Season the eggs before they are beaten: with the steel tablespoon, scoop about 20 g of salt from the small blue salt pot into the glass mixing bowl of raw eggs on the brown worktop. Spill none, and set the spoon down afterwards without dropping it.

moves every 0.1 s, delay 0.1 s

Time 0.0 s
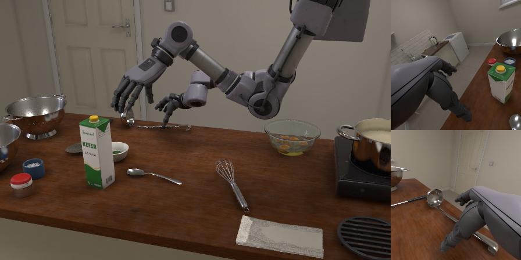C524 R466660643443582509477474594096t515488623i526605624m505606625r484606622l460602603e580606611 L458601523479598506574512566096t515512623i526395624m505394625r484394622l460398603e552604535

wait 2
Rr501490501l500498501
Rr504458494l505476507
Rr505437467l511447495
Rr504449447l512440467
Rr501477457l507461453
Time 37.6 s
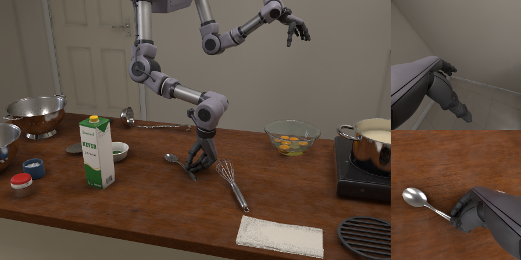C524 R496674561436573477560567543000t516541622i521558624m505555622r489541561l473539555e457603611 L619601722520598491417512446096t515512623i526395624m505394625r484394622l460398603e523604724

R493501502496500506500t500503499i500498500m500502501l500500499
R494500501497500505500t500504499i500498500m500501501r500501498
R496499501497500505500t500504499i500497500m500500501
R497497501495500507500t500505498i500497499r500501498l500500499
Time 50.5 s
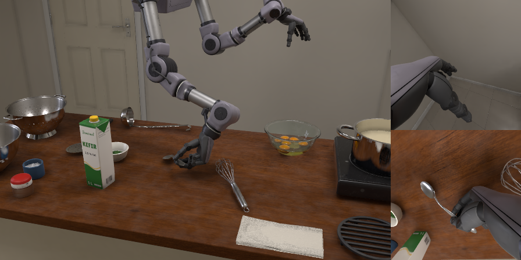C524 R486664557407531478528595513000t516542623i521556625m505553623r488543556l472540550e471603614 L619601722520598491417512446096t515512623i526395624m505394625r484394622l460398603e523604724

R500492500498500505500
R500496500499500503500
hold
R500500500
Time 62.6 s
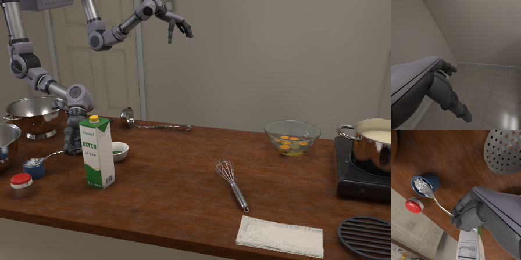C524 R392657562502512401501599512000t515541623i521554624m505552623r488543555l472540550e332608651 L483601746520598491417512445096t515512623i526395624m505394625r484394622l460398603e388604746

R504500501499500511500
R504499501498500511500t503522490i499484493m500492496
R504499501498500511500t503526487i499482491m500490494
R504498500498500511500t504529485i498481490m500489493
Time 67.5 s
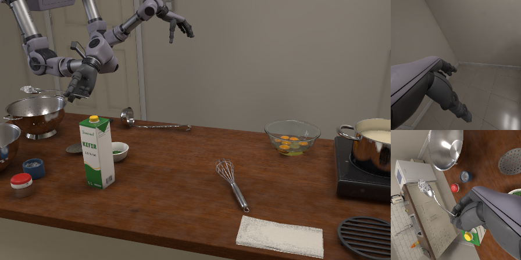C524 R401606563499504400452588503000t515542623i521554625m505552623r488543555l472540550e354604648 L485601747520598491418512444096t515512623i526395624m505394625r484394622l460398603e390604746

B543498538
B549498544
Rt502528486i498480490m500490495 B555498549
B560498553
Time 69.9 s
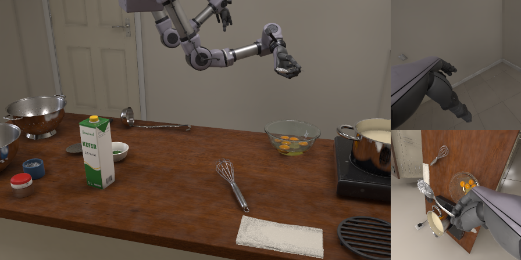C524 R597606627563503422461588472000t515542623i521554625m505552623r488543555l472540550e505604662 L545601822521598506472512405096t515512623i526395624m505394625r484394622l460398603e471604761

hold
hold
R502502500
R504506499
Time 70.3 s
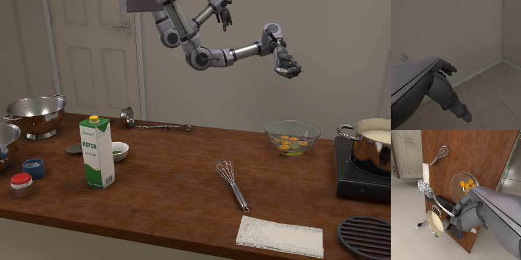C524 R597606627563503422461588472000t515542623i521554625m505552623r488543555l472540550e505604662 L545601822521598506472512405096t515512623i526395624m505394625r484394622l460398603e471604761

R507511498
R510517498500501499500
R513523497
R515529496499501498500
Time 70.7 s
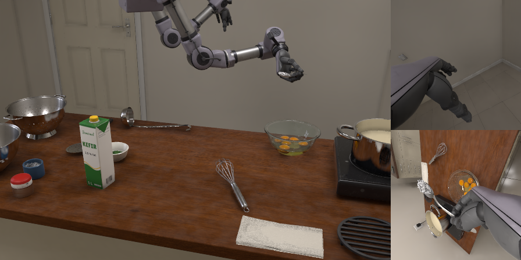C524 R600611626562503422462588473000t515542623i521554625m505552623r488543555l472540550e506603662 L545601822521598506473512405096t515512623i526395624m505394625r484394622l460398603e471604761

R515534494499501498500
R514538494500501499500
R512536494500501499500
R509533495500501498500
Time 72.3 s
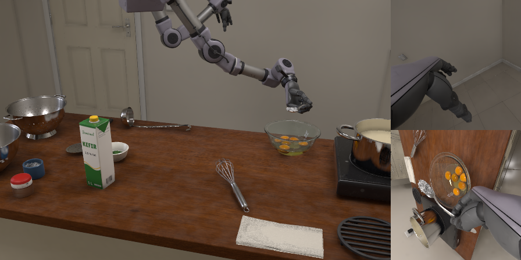C524 R609640621559500419467591476000t515542623i521554624m505552623r488543555l472540550e518597663 L545601822521598506472512405096t515512623i526395624m505394625r484394622l460398603e471604761

R501497501513501490500
R500497500513502489500
R501496500513502489500
R501496499514501489500
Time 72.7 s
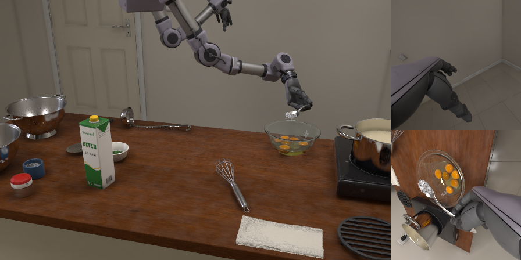C524 R610639622558507418480598494000t515542623i521554624m505552623r488543555l472540550e513600660 L545601822521598506472512405096t515512623i526395624m505394625r484394622l460398603e471604761

R499495498514500489500
R497494497513500488500
R496493496512500488500
R496494495512500488500
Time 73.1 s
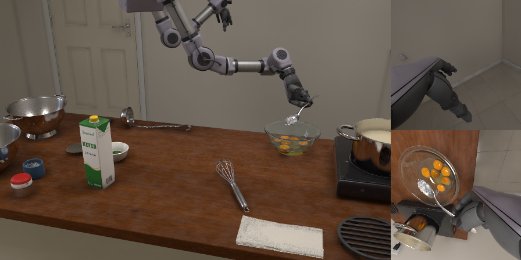C524 R609637621559513420496599513000t515542623i521554624m505552623r488543555l472540550e507603654 L545601822521598506472512405096t515512623i526395624m505394625r484394622l460398603e471604761

R496493495512500487500
R495493495512500487500
R494493494512500488500
R493492492512500487500
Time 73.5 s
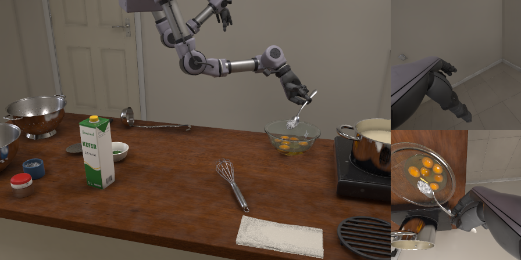C524 R607634619562517423516593534000t515542623i521554624m505552623r488543555l472540550e499605645 L545601822521598506472512405096t515512623i526395624m505394625r484394622l460398603e471604761

R493491491512500487500
R492491491512500487500
R492491492511500488500
R491491491512500487500
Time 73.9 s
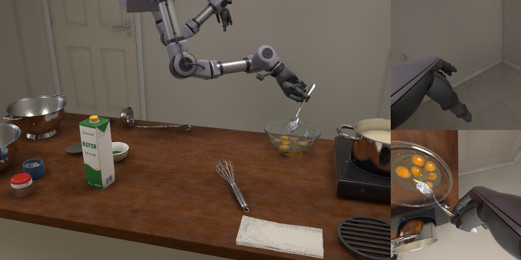C524 R604630616565519426533580550000t515542623i521554624m505552623r488543555l472540550e489605633 L545601822521598506472512405096t515512623i526395624m505394625r484394622l460398603e471604761

R491491490512500487500
R491492490512500487500
R491493491512499487500
R490495490512499487500
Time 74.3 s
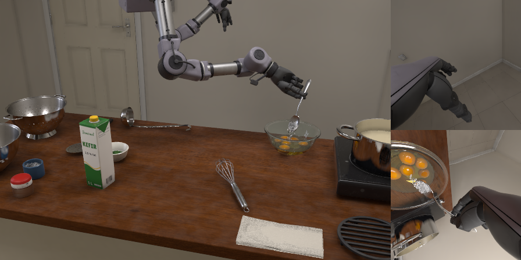C524 R601627612568519429546564561000t515542623i521554624m505552623r488543555l472540550e480600619 L545601822521598506472512405096t515512623i526395624m505394625r484394622l460398603e471604761

R489496489512500487500
R489497489512500487500
R490497490511500488500
R491498490510500489500
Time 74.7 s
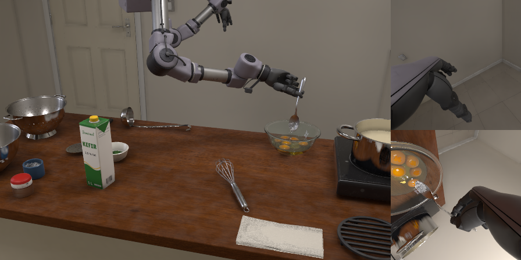C524 R596625608572518433557539572000t515542623i521553624m505552623r488543555l472540550e472592606 L545601822521598506472512405096t515512623i526395624m505394625r484394622l460398603e471604761

R492499491510500490500
R492500492510500490500
R491499491511499489500
R491498490511499489500
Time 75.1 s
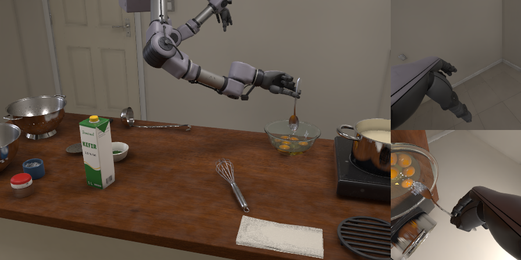C524 R592624604575517436562519576000t515542623i521553624m505552623r488543555l472540550e471581594 L545601822521598506472512405096t515512623i526395624m505394625r484394622l460398603e471604761

R493498491510499491500
R495499496507500493500
R498499498
R499499499501500499500t502520491i499485493m500493497
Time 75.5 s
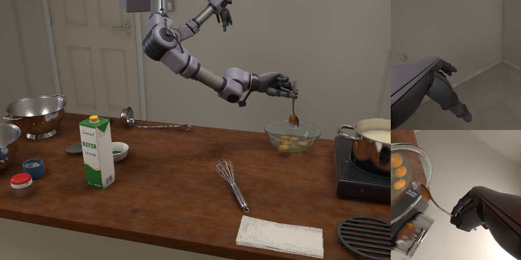C524 R589624601577516438562502578000t515541623i521553624m505552623r488543555l472540550e472573589 L545601822521598506472512405096t515512623i526395624m505394625r484394622l460398603e471604761

Rt502518492i499486493m500494497
R500500500i499487494
Rm500493496
R501499501
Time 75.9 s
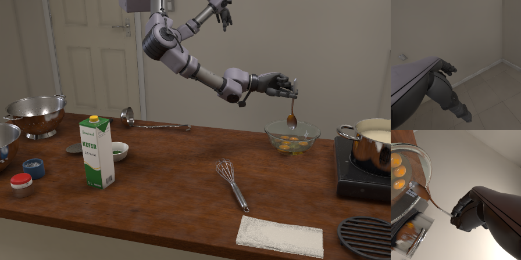C524 R589624601577516439562502578000t514541623i521553624m505553624r488543555l472540550e472573588 L545601822521598506473512405096t515512623i526395624m505394625r484394622l460398603e471604761

R503496503497500503500
R506494506494500506500
R509492507492500508500
R510490509491501509500t503522490i499486493m500491495
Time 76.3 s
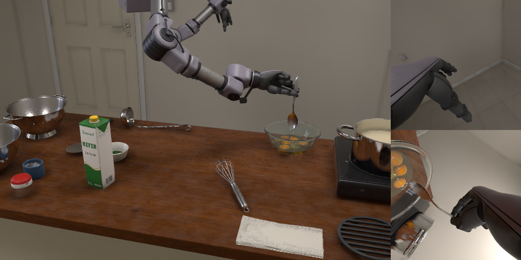C524 R591622603576516437562510578000t514541623i521553624m505553624r488543555l472540550e472574589 L545601822521598506473512405096t515512623i526395624m505394625r484394622l460398603e471604761

R509489510491501510500t504527487i499483492m500489494
R509490510490500510500t504528486i499482491m500488493
R509491509490500509500
R510489510490500510500t504528486
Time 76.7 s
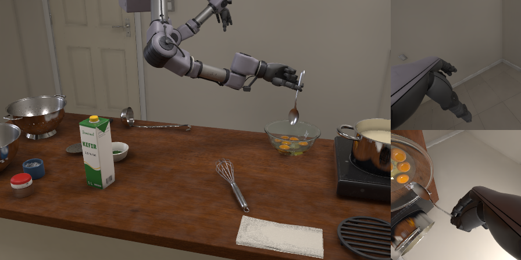C524 R595618606574518435559530575000t514541623i521553624m505553623r488543555l472540550e472581594 L545601822521598506473512405096t515512623i526395624m505394625r484394622l460398603e471604761

R510487512489500511500
R507484517490500511500
R500481524493500507500
R494483532496500504500
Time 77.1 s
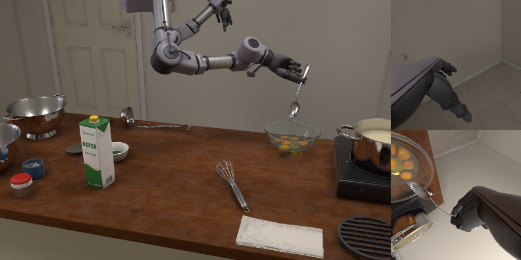C524 R598612613571519432553548570000t514541623i521553624m505553623r488543555l472540550e476589603 L545601822521598506473512405096t515512623i526395624m505394625r484394622l460398603e471604761

R490489538t504526488i499484492m500489494
R489498541t504522490i499485493m500491495
R489506541t503519492i499487494m500492496
R491511533
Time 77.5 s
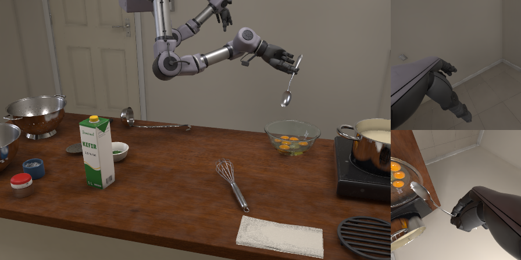C524 R594608629571520432552551569000t515541623i521553624m505553623r488543555l472540550e475602621 L545601822521598506473512405096t515512623i526395624m505394625r484394622l460398603e471604761

R494513522
R497511510
R498506504
hold
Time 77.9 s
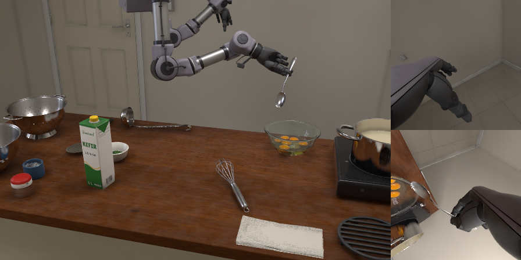C524 R591613637571519432552551568000t515541623i521553624m505553623r488543555l472540550e471608638 L545601822521598506473512405096t515512623i526395624m505394625r484394622l460398603e471604761

hold
hold
hold
hold
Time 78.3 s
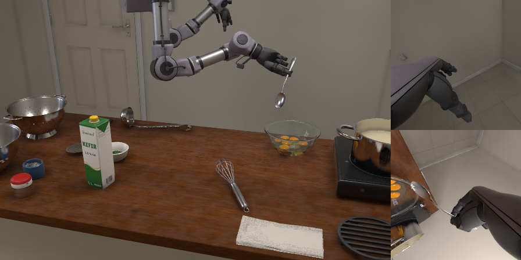C524 R591613637571519432552551568000t515541623i521553624m505553623r488543555l472540550e471608638 L545601822521598506472512405096t515512623i526395624m505394625r484394622l460398603e471604761

B498500499
B493501494
B485502486
B476503478
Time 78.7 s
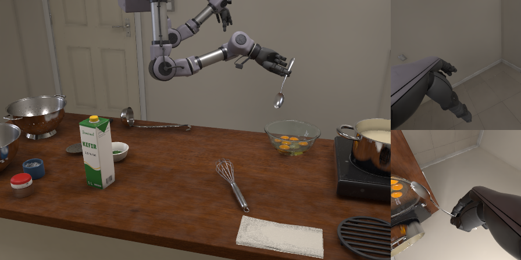C524 R588613635570519431553551568000t515541623i521553624m505553623r488543555l472540550e469608638 L544601821521598506471512405096t515512623i526395624m505394625r484394622l460398603e470604761

B467504471
B459505464
B452506457
B445507451
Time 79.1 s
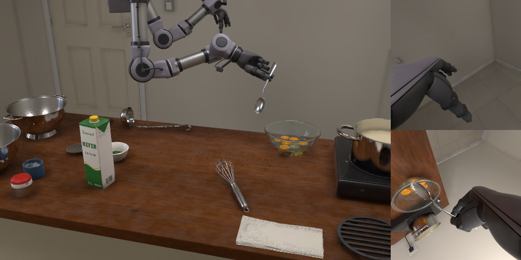C524 R565613620563519425559551562000t515541623i521553624m505553623r488543555l472540550e450608633 L539601808522598504462512408096t515512623i526395624m505394625r484394622l460398603e461604756

B440508447
B437509444
Rt504521491m500491496 B434510441
Rt504525489i499485493m500490495 B433511440
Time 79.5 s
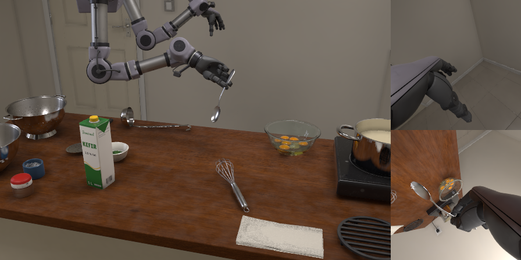C524 R522613597550519415569551552000t515541623i521553624m505553623r488543555l472540550e411608630 L527601787522598500448512416096t515512623i526395624m505394625r484394622l460398603e443604749

Rt505528487i499483492m500488494 B433510440
Rt505529485i498482491m500487493 B432510439
B435510442
B438509444
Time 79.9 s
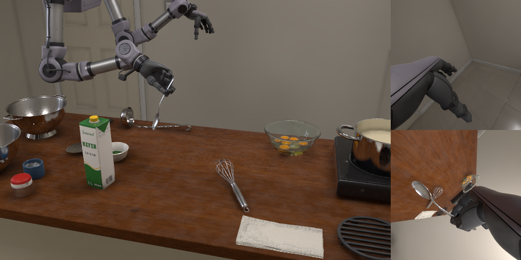C524 R469613581533520408577551538000t515542623i521553624m505552624r488543555l472540550e367608634 L510601767521598496433512427096t515512623i526395624m505394625r484394622l460398603e420604746

B443508448
B448507453
B453507458
B460505464
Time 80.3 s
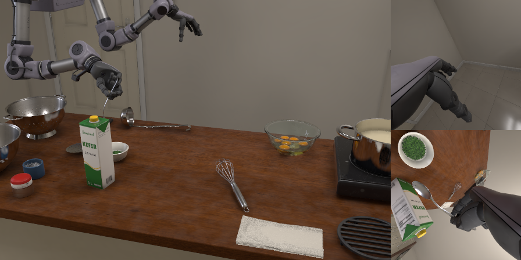C524 R425613576519519404582551526000t515542623i521553624m505553624r488543555l472540550e330608644 L493601754521598493423512438096t515512623i526395624m505394625r484394622l460398603e400604746

R501500500 B469504472
Rt504527487i499483492m500488493 B477503480
Rt503519492i499486494m500491495 B485502487
Ri499487494m500492495
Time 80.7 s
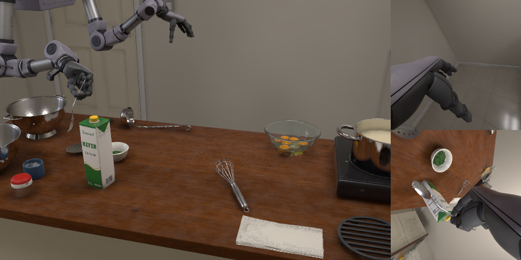C524 R401613576511519403584551520000t515542623i521553624m505553624r488543555l472540550e310608653 L484601748520598491418512444096t515512623i526395624m505394625r484394622l460398603e389604748

Rt503519492
hold
Rm500492496
hold
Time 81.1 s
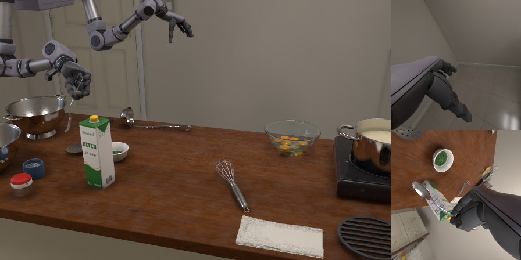C524 R401613576510519402584551519000t515541624i521553624m505553623r488543555l472540550e309608654 L484601747520597491418512445096t515512623i526395624m505394625r484394622l460398603e388604748

hold
R497502497500500501500
R492505494500499502500
R486508489500498504500
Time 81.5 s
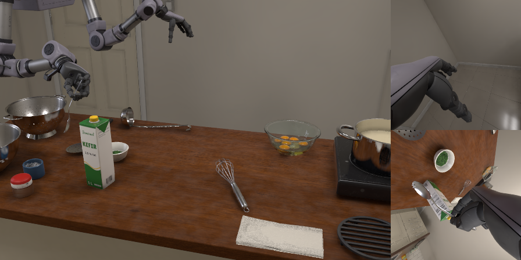C524 R400614576510519402584552519000t515541624i521553624m505553624r488543555l472540550e308608653 L484601748520598491418512445096t515512623i526395624m505394625r484394622l460398603e388604748

R480512484499497506500
R474516479499497508500
R470518476499496509500
R472517478499496508500
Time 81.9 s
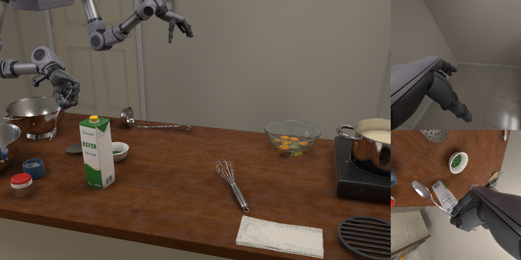C524 R390620568513519403577560522000t515541624i521553624m505553624r488543555l472540550e297603643 L484601748520598491418512445096t515512623i526395624m505394625r484394622l460398603e388604748

R477514482499497507500
R485510488500499505500
R491506493500499503500
R496503497
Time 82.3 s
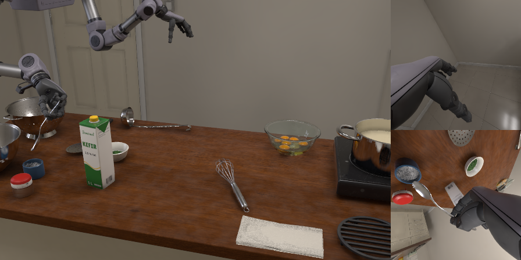C524 R382625561514519403570567524000t515541624i521553624m505553624r488543555l472540550e287594633 L484601747520598491418512445096t515512623i526395624m505394625r484394622l460398603e388604748

hold
hold
hold
hold
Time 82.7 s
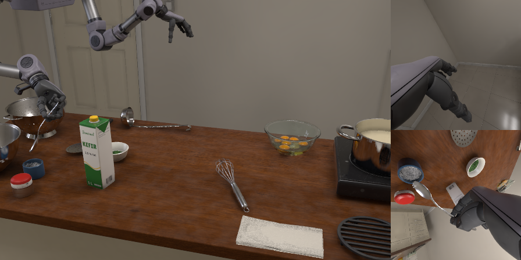C524 R381626560515520403570567524000t515541624i521553624m505553624r488543555l472540550e286593632 L484601748520598491418512445096t515512623i526395624m505394625r484394622l460398603e388604748

R500505500499501499500
R499510500498501498500
R498516501498501497500
R497521501498502497500
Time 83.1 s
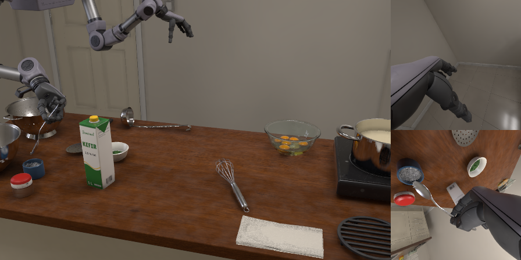C524 R381629560514518403571566522000t515541624i521553624m505553624r488543555l472540550e286594634 L484601748520598491418512445096t515512623i526395624m505394625r484394622l460398603e388604748

R498524501497502497500
R499524501498501497500
R499524501
R499523500499499500500
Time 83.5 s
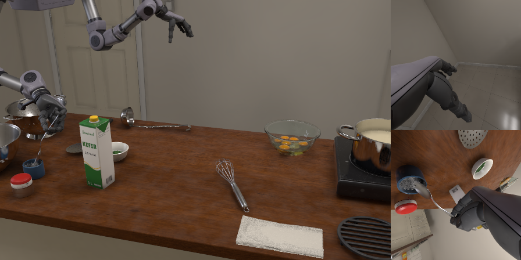C524 R380639561512514402575564519000t515541624i521553624m505553624r488543555l472540550e289598640 L484601748520598491418512445096t515512623i526395624m505394625r484394622l460398603e388604748

R500522500499499504500
R502520501499500507500
R504515501499500506500
R503510501500500505500t503522490m500490494
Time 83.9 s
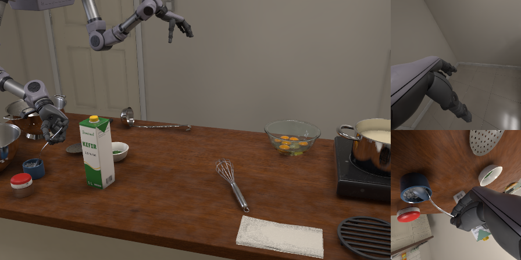C524 R380648561512513402570569518000t515541624i521552624m505553624r488543555l472540550e294602644 L484601747520598491418512445096t515512623i526395624m505394625r484394622l460398603e388604748

R502507500500500506500t504525488i499486493m500488493
R503505501500500506500t505528486i499485493m500487492
R504505501499500508500t506530485i499484492m500486492
R504506501499500510500
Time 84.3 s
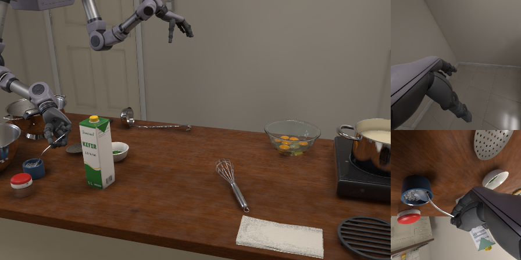C524 R382651561511513402564575517000t514541624i521552624m505553624r488543555l472540550e298604646 L484601747520598491418512445096t515512623i526395624m505394625r484394622l460398603e388604748

R505507501499500510500
R506506501498501510500t505526487i499485493m500487493
R506505502498501511500t504519492i499489495m500491495
R506504502499500511500
